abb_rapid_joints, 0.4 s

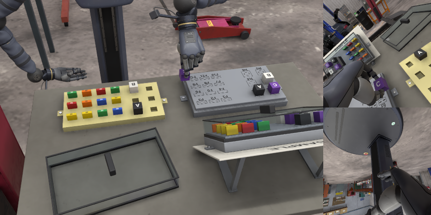R joints -1 53 -84 74 -29 54 -128, 60 -171 604, 5 98 20, -57 19 -80, 96, tips 15 -12 123, 21 106 124, 4 106 125, -13 107 122, -28 104 102. L joints 75 48 -68 103 52 -77 50, 613 215 987, 4 0 -100, -100 2 -4, 13, tips 15 -27 124, 15 -66 125, 6 -45 63, -10 -42 56, -22 -41 51. Torso joints 666. Base. Camera 1436 -36 1666, -70 15 -70, 20 98 0
T_ROB_R: MoveAbsJ [-0.5,52.8,-84.0,74.2,-28.7,53.8,-128.2], vmax, fine, tool0;
T_ROB_R: g_MoveTo 96.0;
T_ROB_R: Set_thumb [15.0,-12.0,123.1];
T_ROB_R: Set_index [21.1,105.7,124.2];
T_ROB_R: Set_middle [4.0,106.3,125.3];
T_ROB_R: Set_ring [-12.5,106.7,121.6];
T_ROB_R: Set_little [-28.1,104.4,102.2];
T_ROB_L: MoveAbsJ [74.6,48.2,-67.6,102.8,52.3,-76.8,50.5], vmax, fine, tool0;
T_ROB_L: g_MoveTo 12.7;
T_ROB_L: Set_thumb [14.8,-27.5,123.8];
T_ROB_L: Set_index [14.9,-65.8,125.1];
T_ROB_L: Set_middle [6.3,-44.5,62.7];
T_ROB_L: Set_ring [-10.4,-41.8,56.4];
T_ROB_L: Set_little [-21.7,-41.5,51.4];
Set_torso [666.5];
Set_base [0.0,0.0,0.0];

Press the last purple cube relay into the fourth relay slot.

T_ROB_R: MoveAbsJ [-0.5,52.8,-83.9,74.2,-28.6,53.8,-128.2], vmax, fine, tool0;
T_ROB_L: MoveAbsJ [73.1,60.4,-65.6,97.9,60.8,-67.8,36.1], vmax, fine, tool0;
T_ROB_L: g_MoveTo 0.0;
T_ROB_L: Set_thumb [18.1,-59.1,111.1];
T_ROB_L: Set_index [20.7,-34.5,111.1];
T_ROB_L: Set_middle [6.3,-44.5,62.6];
T_ROB_L: Set_ring [-10.2,-43.6,55.6];
T_ROB_L: Set_little [-20.9,-40.6,52.1];
